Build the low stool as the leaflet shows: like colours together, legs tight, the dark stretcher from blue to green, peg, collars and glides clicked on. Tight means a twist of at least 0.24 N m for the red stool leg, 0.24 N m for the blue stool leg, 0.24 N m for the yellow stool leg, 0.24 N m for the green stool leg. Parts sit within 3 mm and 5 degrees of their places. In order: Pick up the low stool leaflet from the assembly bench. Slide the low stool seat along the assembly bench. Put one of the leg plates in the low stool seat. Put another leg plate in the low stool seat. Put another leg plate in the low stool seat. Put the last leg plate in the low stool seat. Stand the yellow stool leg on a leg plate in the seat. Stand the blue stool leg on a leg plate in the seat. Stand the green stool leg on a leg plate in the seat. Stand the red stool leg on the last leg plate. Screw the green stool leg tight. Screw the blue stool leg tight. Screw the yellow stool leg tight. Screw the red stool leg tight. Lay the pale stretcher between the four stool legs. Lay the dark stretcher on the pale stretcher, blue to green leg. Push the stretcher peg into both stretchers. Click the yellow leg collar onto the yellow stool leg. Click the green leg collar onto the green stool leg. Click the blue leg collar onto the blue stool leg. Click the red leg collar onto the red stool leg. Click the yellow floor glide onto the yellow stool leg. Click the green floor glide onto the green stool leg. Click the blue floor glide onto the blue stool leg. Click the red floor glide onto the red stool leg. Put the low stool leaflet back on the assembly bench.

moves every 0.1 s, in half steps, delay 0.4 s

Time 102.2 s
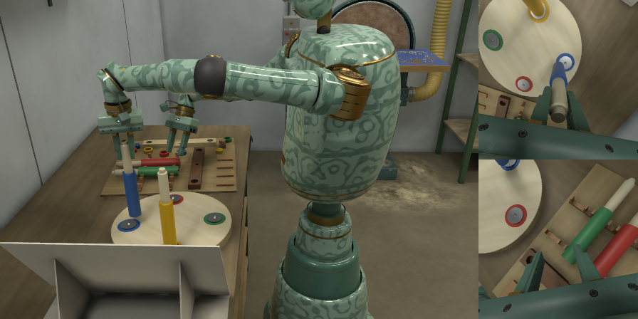C527 R447666589474587458420505560047e510631658 L425634519501600500401501485023e489571487

R443512502506564492500
R458510500501548499500
R477506500499528501500
R493502499499512501500
hold
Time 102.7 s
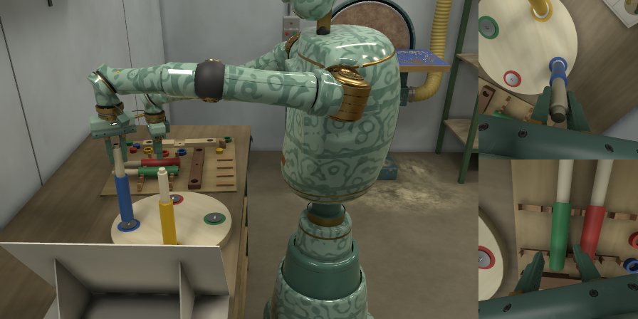C527 R430671592499600499473501596047e490619635 L421634514500600500407500464023e488573489

hold
R501500499
L500502503
L499512504
L499518504
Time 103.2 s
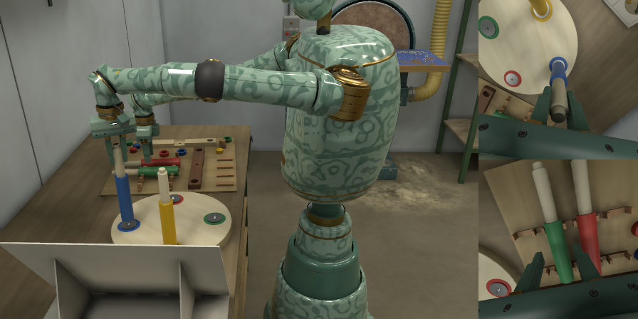C527 R424672592500600500498500600047e487616628 L421634514501600500407500464023e488573489

L499516501
L500510500
hold
hold
L503502500
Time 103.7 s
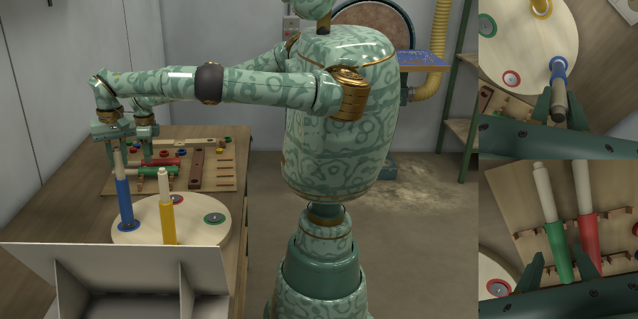C527 R424672592500600500497500600047e487617628 L420637515501600500407501464023e488575490

L503504500
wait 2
R503528500 L501506501501546499500
R503558500499498501500 L503506503501592499500
R501562501 L503506500501608499500
R499552501 L501506501500610497500
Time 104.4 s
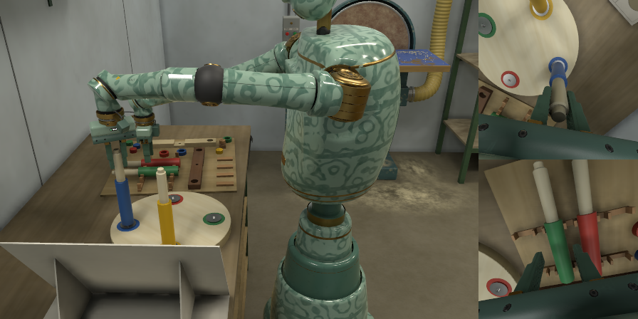C527 R424672592500600500497500600047e487617628 L420638515500600500407500464023e488576490

R500536500 L501506501500610497500
R500522500 L501506501500612497500
R499510501 L501506501500610497500
R500504500500500500460 L501506501499610496500e499508507
R500502500500500500460 L500506503499610496500
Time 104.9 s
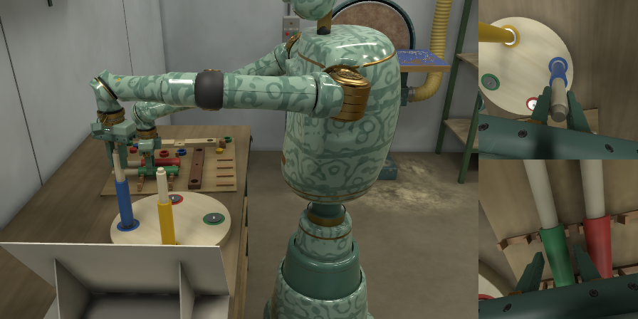C527 R424685592500600499497501600047e488621625 L420638515499600500412499547023e487578488

R499502501500500500460 L500506503499610496500
R499502501500500500490 L500506503499612496500
R499502501500500500490 L501506504499610496500
R499502501500500500490 L500506506499612496500
L500506506499612499500
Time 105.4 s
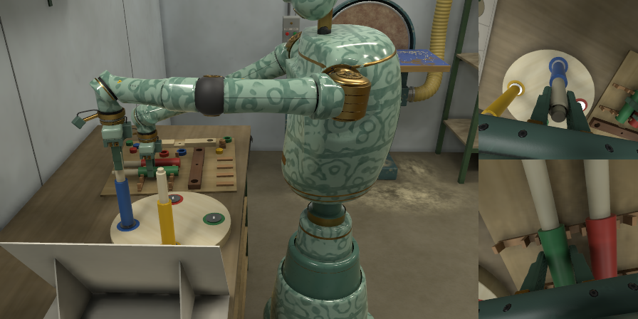C527 R424687592500600499496501600035e489622624 L421638515499600501496499600023e487581487

L501506507499612499500
L501506507500610497500e499506507
L501506507500610497500
L503506509500610497500
L503506509500612497500
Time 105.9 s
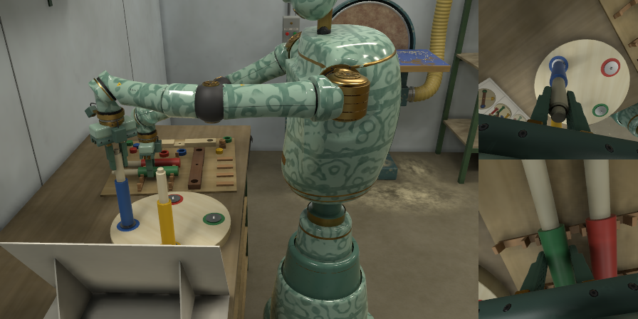C527 R424687592500600499496501600035e489622624 L420638514500600500584500554023e487585487

L504504507500612497500
L506504509500612497500
L506504509500610497500
L506504509499610496500e501504510
L506504506499612496500
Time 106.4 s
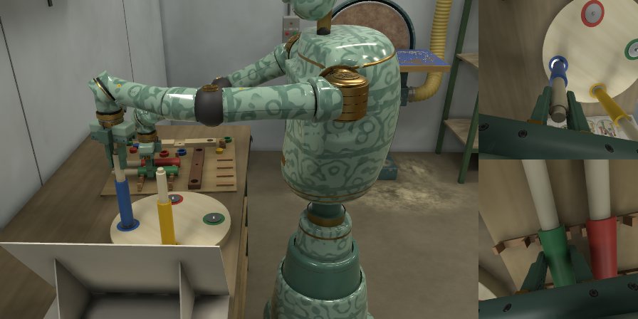C527 R424687592500600499496501600035e489622625 L420638514499600500589501455023e487587487

L506504506499612496500
L507504504499610496500
L507504504499610496500
L507504504500604497500
L507500504499566499500
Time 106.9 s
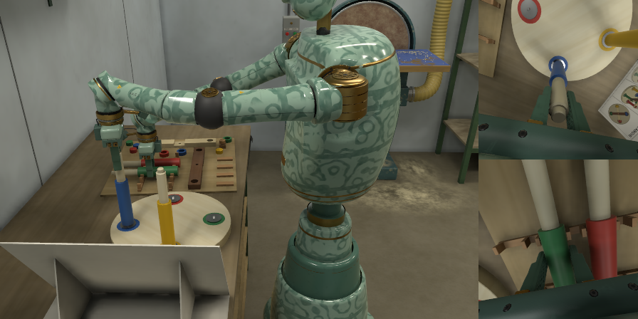C527 R424687592500600499496501600035e489622625 L420638514499600501506501400023e487589487

L506496503499522499500
L504494501
hold
hold
L503498500500500500500
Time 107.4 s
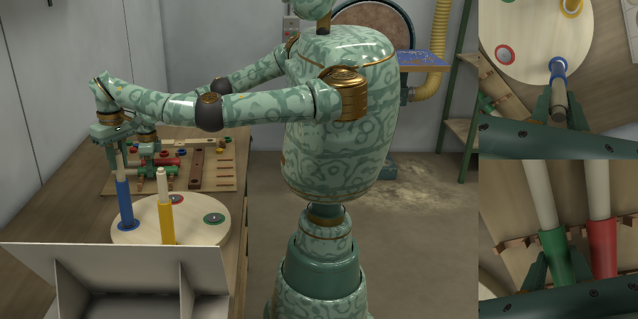C527 R424687592500600499496501600035e489622625 L420638515500600500432500426023e487591488

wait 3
R503488503 L501498501500500500521
R503474503 L503494500
R500458503 L503472500499500499500
R501452499 L503448500
R513456496500490500500 L501428501
R526462495500476500500 L504420501500496500500
